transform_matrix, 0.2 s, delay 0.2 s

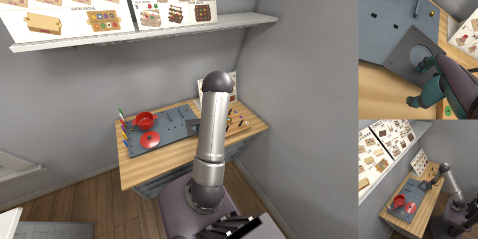R 441 -236 51, -18 6 -98, 94 -29 -19, 65, tips 15 6 125, 24 85 125, 7 88 125, -9 40 66, -21 39 59. Base. Camera 14 122 832, 60 -26 -76, -39 -92 0
matrix: 0.294 0.938 -0.184 0.441 0.956 -0.289 0.057 -0.236 0.000 -0.192 -0.981 0.051; gripper: 0.065; thumb: 0.015 0.006 0.125; index: 0.024 0.085 0.125; middle: 0.007 0.088 0.125; ring: -0.009 0.040 0.066; little: -0.021 0.039 0.059
base: 0.000 0.000 0.000

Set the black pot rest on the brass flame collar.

matrix: 0.294 0.936 -0.193 0.406 0.956 -0.288 0.058 -0.224 -0.001 -0.202 -0.979 0.049; gripper: 0.063; thumb: 0.015 0.007 0.124; index: 0.024 0.086 0.125; middle: 0.006 0.083 0.125; ring: -0.009 0.040 0.067
